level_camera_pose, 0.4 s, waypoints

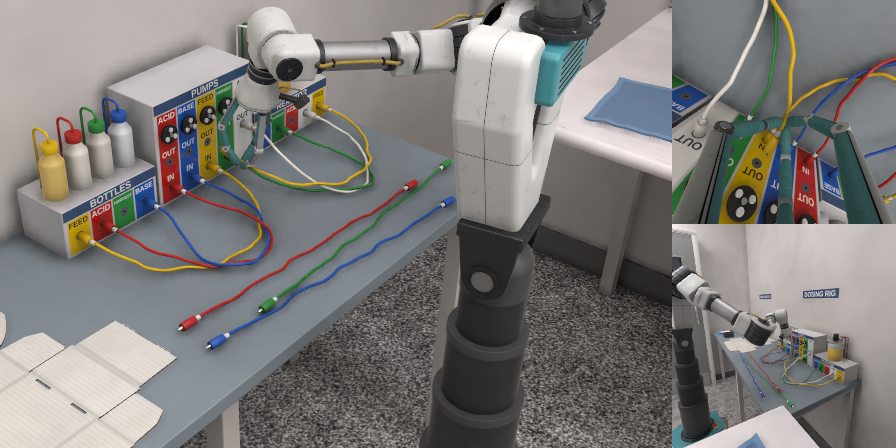R -153 932 1621, -22 96 16, -57 1 -82, 5, tips 0 -9 200, 8 5 200, -6 6 200. Base. Camera 1795, 2 55 83, 100 -3 0
R462733655478596516443501418005t500500500i500500500m500500500 B500500500

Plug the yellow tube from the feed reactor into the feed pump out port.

R459734657478596517442501418000t500509497i491494496m507493496
